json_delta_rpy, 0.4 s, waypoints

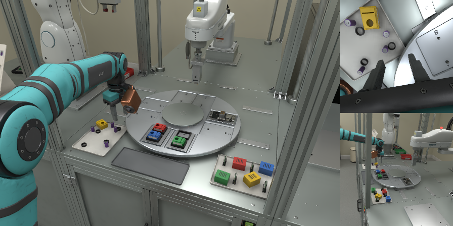R 820 -101 84, 3 0 -100, 78 -62 2, 48. Base. Camera -47 -308 647, 84 0 -54, 0 -100 0

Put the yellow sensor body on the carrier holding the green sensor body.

{"arm": {"position": {"x": 25.7, "y": 92.1, "z": -14.0}, "rotation": {"roll": -0.4, "pitch": 1.6, "yaw": -9.4}}, "base": {"forward": 0.0, "left": -0.3, "turn_left": 0.0}}
